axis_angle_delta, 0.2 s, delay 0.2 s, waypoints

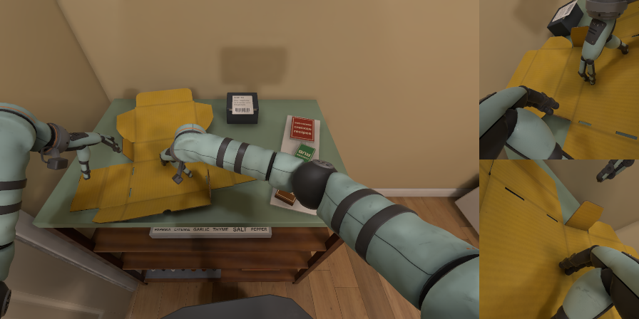R 549 128 12, 13 -7 -99, 59 81 2, 81, tips 13 -11 102, 18 89 104, 3 90 105. L 509 292 116, -2 3 -100, -88 48 3, 81, tips 13 11 103, 18 -89 104, 4 -90 105. Base. Camera 119 -10 537, 64 -9 -76, -12 -99 1

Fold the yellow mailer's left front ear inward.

right position: 0.0 -0.1 -1.0; rotation: -0.53 0.84 0.08 0.7; gripper: 7.3; thumb: 0.4 0.5 0.2; index: 0.0 0.0 -0.1; middle: 0.3 -0.2 0.1
left position: -9.2 2.8 -0.7; rotation: -0.10 0.18 0.98 20.7; thumb: 0.0 0.0 0.0; index: 0.0 0.1 0.0; middle: 0.1 0.0 0.1
base: 0.0 -0.1 0.0
